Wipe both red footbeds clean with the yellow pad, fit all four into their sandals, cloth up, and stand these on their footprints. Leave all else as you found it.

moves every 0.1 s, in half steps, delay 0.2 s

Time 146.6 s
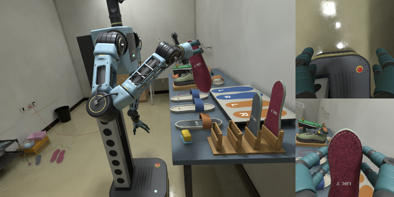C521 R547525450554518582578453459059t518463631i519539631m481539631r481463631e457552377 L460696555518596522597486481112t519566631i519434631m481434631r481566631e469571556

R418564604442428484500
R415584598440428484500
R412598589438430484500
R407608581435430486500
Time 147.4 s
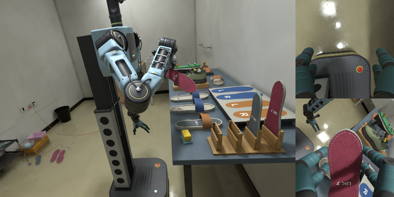C521 R516555481494574567560449562059t518463631i519539631m481539631r481463631e488549383 L460696555518596522597486481112t519566631i519434631m481434631r481566631e469571556

R427626537421432488500
R439616532427438489500e591488623
R453596524439448490500e583468606
R468566514457464492500e563464577
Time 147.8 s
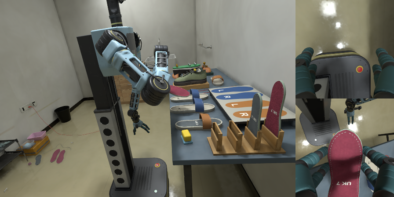C521 R503577487482595524525481595059t518463631i519539631m481539631r481463631e504550402 L460696555518596522597486481112t519566631i519434631m481434631r481566631e469571556

R483536506476482495500e535474543
hold
hold
R496500498
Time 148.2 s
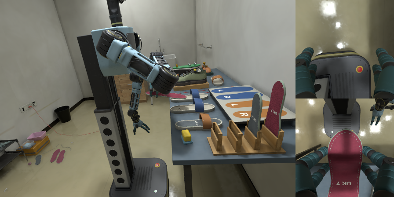C521 R499586488483599502510500600059t518463631i519539631m481539631r481463631e512545412 L460696555518596522597486481112t519566631i519434631m481434631r481566631e469571556

hold
R500502500
R506510499
R515524496502498500500
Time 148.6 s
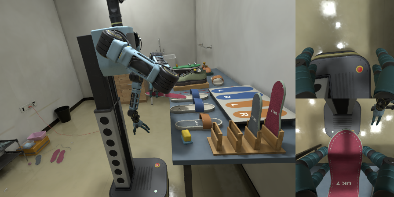C521 R499586488483599502510500600059t518463631i519539631m481539631r481463631e512545412 L460696555518596522597486481112t519566631i519434631m481434631r481566631e469571556

R529542492
R542556489502498502500
R552556489
R558550489
